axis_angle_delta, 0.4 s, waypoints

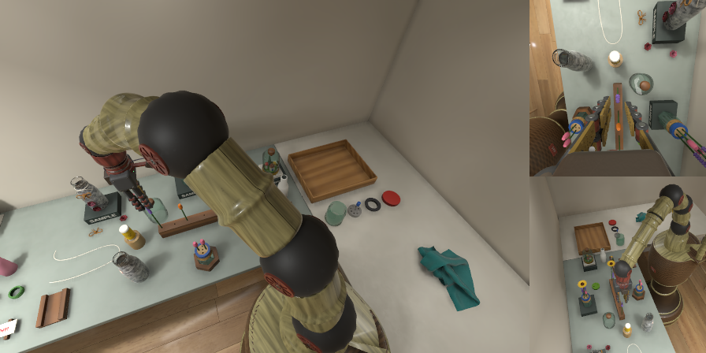R 631 215 250, 0 0 -100, 96 -27 0, 28. Camera 40 150 938, 50 -37 -78, -59 -81 1

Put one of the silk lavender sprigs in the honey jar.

position: -0.1 -0.2 -4.3
